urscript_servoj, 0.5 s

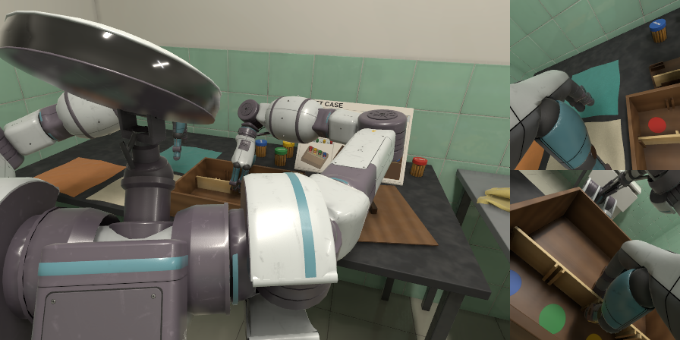R joints -43 137 79 90 134 -95 -117, 698 -163 824, 2 14 -99, -95 31 3, 4, tips 22 44 153, 27 69 155, 6 68 154. L joints 127 36 -70 113 59 -97 70, 758 39 947, 0 0 -100, -100 0 0, 119, tips 22 14 152, 30 -130 154, 6 -130 154. Torso joints 226. Base. Camera -237 -115 1334, 90 -9 -43, -9 -100 3
servoj([-0.7480, 2.3992, 1.3842, 1.5790, 2.3407, -1.6599, -2.0491]) # right
rq_move(247) # right
set_thumb([0.022, 0.044, 0.153]) # right
set_index([0.027, 0.069, 0.155]) # right
set_middle([0.006, 0.068, 0.154]) # right
servoj([2.2122, 0.6210, -1.2201, 1.9718, 1.0384, -1.6994, 1.2170]) # left
rq_move(0) # left
set_thumb([0.022, 0.014, 0.152]) # left
set_index([0.030, -0.130, 0.154]) # left
set_middle([0.006, -0.130, 0.154]) # left
set_torso([0.226])
set_base([0.000, 0.000, 0.0000])

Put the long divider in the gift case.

servoj([-0.7542, 2.4002, 1.3802, 1.5777, 2.3363, -1.6539, -2.0538]) # right
rq_move(246) # right
set_thumb([0.022, 0.043, 0.153]) # right
set_index([0.026, 0.069, 0.155]) # right
set_middle([0.006, 0.069, 0.154]) # right
servoj([2.2115, 0.6208, -1.2205, 1.9708, 1.0380, -1.6987, 1.2165]) # left
